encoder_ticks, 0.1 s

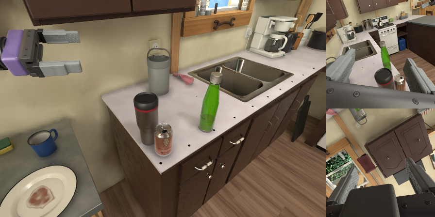R joints 152 93 74 94 125 82 -41, 437 -394 1339, 58 81 -8, -75 58 32, 94. L joints 146 85 66 102 -4 -61 127, 489 281 1302, 48 -87 -7, -82 -42 -38, 94. Torso joints 692. Camera 136 14 1423, 79 13 -60, 16 -99 0
3781,3105,2889,3113,3469,2981,1582,94,3713,3013,2796,3212,1997,1352,3497,94,692

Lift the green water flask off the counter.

3780,3106,2889,3113,3468,2981,1639,94,3705,3008,2787,3249,1965,1429,3482,94,692
